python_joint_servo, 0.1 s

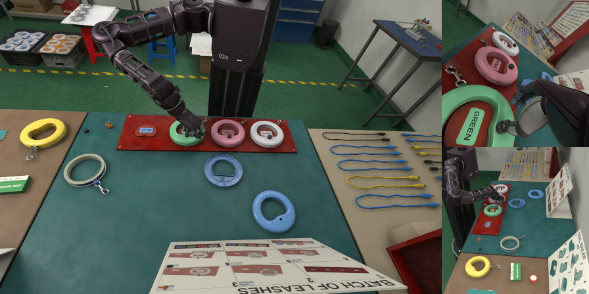R joints 74 53 -98 123 86 -43 -25, 360 -63 59, 0 0 -100, 1 100 0, 28, tips 13 19 104, 20 60 105, 5 60 105, -8 34 56, -18 33 50. Torso joints 649. Base. Camera 864 138 648, -63 -11 -77, -28 95 10
arm.servo_j([1.300, 0.925, -1.714, 2.141, 1.494, -0.757, -0.435])
arm.gripper.move(0.028)
arm.move_thumb(0.013, 0.019, 0.104)
arm.move_index(0.020, 0.060, 0.105)
arm.move_middle(0.005, 0.060, 0.105)
arm.move_ring(-0.008, 0.034, 0.056)
arm.move_little(-0.018, 0.033, 0.050)
torso.move(0.649)
base.move(0.000, 0.000, 0.000)

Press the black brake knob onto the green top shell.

arm.servo_j([1.283, 0.923, -1.720, 2.127, 1.494, -0.743, -0.455])
arm.move_thumb(0.012, 0.018, 0.105)
arm.move_little(-0.018, 0.033, 0.049)
torso.move(0.648)
